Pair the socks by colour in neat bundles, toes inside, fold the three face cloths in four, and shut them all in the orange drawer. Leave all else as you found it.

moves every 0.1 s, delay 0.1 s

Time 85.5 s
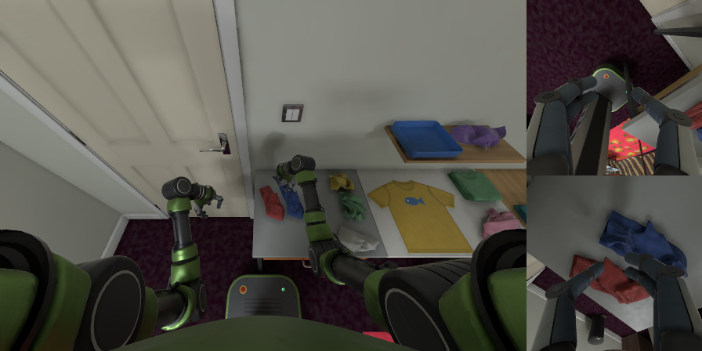C555 R527694373500600500580500440020t500482644i512519645m488519645e552650278 L442686335501600491581504558048t500534645i512468646m488468646e445656250 E500555

R507506505500521500500t500495501i500502501m500503501
R507506505501521500500t500489504
R506507505501520500500
R506509505501520500500
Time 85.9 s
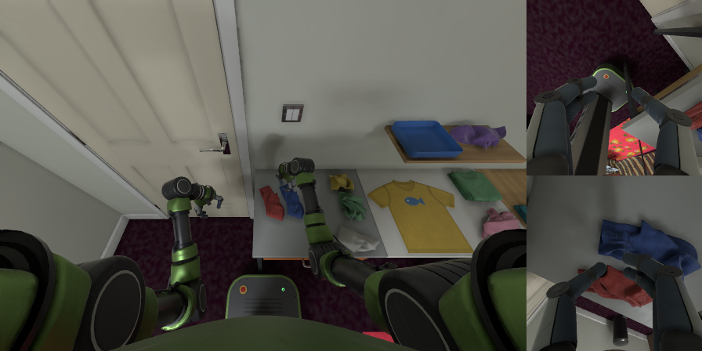C555 R529696375500600500563500423026t500478645i512521646m488521646e552651277 L442686335501600491581504558048t500534645i512468646m488468646e445656250 E500555

R506512505501520500500
R506516504500519500500
R505518503500517500500
R504518503500514500500
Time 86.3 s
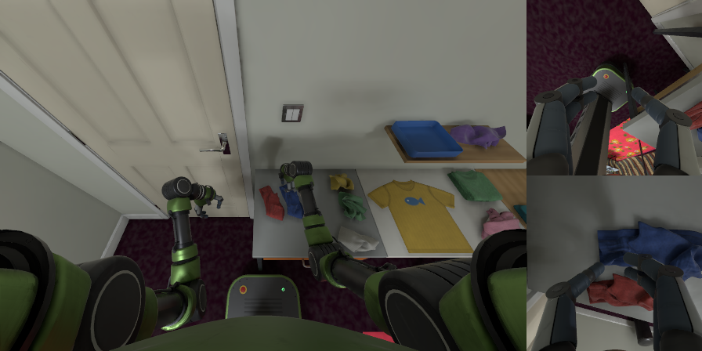C555 R530700377500600500547500412027t500477646i512521646m488521646e552651276 L442686335501600491582504558048t500534645i512468646m488468646e445656250 E500555

R503516502501510500500
R502511501
hold
R500501499500501499500
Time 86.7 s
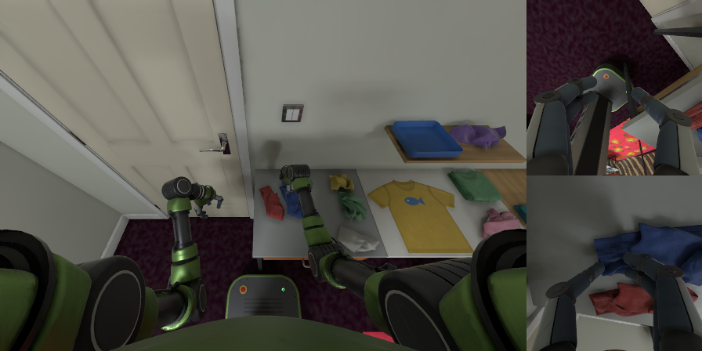C555 R531705378499600500538500407027t500477646i512521646m488521646e552651276 L442686335501600491582504558048t500534645i512468646m488468646e445656249 E500555

R500500499
hold
hold
hold
hold
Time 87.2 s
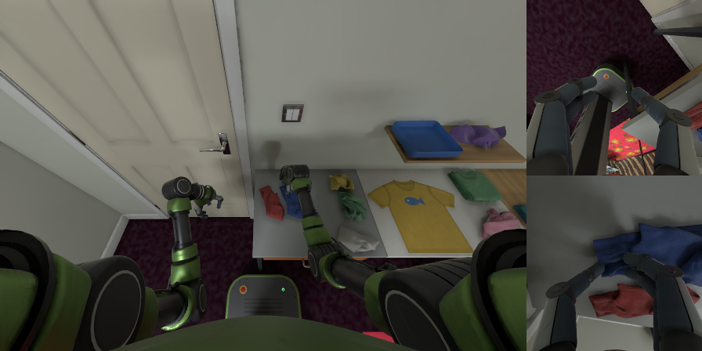C555 R531705378500600500537500407027t500477646i512521646m488521646e552651276 L442686335501600491582504558048t500534645i512468646m488468646e445656250 E500555

hold
R500502499
R499504499500500501500
R499507498
R499507498
hold
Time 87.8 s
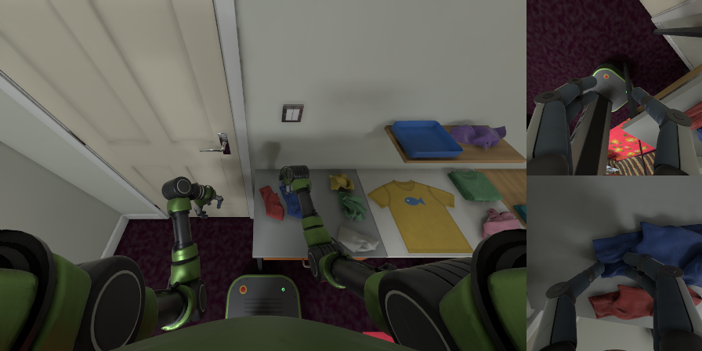C555 R531707378500600500537500407027t500477646i512521646m488521646e552651276 L442686335501600491582504558048t500534645i512468646m488468646e445656250 E500555

R500503499
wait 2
Ri500501501
R500500499
Rt500505500i500496500m500496500
R500501499
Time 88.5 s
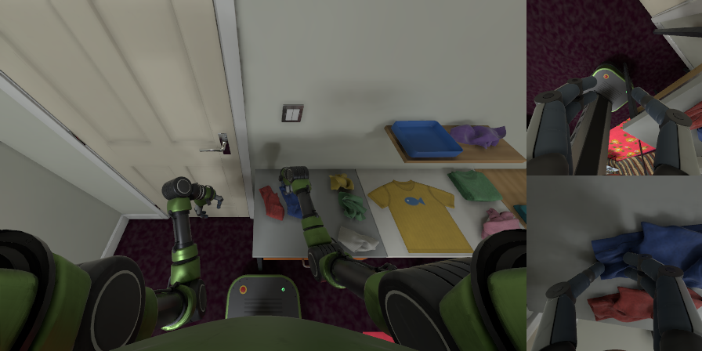C555 R531708378500600500537500407027t500477646i512521646m488521646e552651276 L442686335501600491581504558048t500534645i512468646m488468646e445656250 E500555

R500502499t500505500i500495500m500496500
Rt500505500i500496500m500496500
R500502499t500505500i500496500m500496500
Rt500505500i500496500m500496500
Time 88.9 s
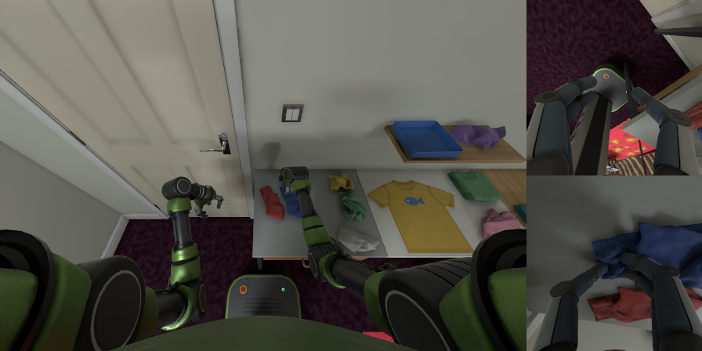C555 R531708378500600500537500407016t500483646i512516646m488517646e552651276 L442686335501600491582504558048t500534645i512468646m488468646e445656250 E500555

Rt500505500i500496501m500496501
Rt500505500m500496501
Rt500505500i500496501m500495500
Rt500506500i500495500m500494500
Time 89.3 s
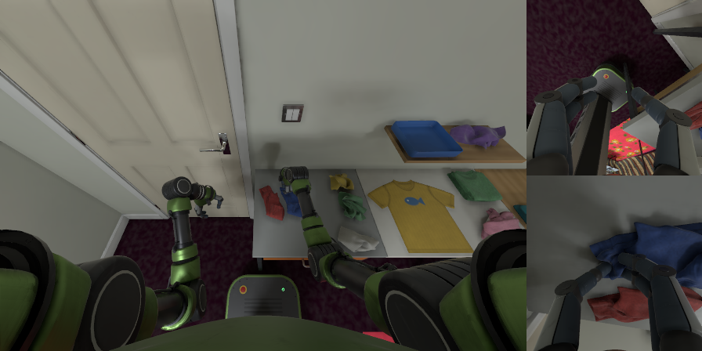C555 R531708378500600500537500407008t500488646i512514646m488513647e552651276 L442686335501600491582504558048t500534645i512468646m488468646e445656250 E500555

Rt500506500i500495500m500494500
Rt500506500i500495500m500494500
Ri500495500m500493499
Rt500502499i500499500m500492499
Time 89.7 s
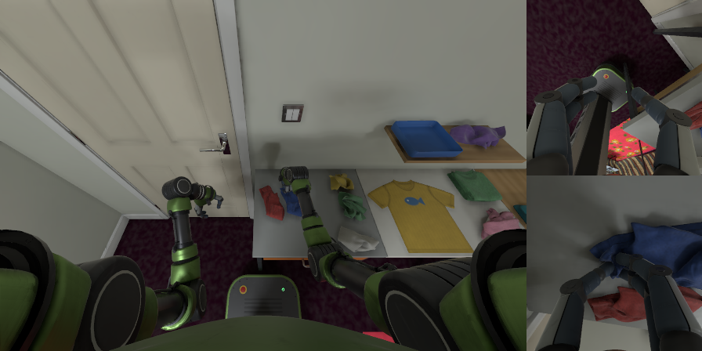C555 R531708378500600500537500407000t500492647i512510647m488509648e552651276 L442686335501600491581504558048t500534645i512468646m488468646e445656250 E500555

Rt500505498i500498499m500495498
R501502499t500516492i500489495m500487494
Rt500527484i500480490m500479488
Rt500533478i500475487m500473484
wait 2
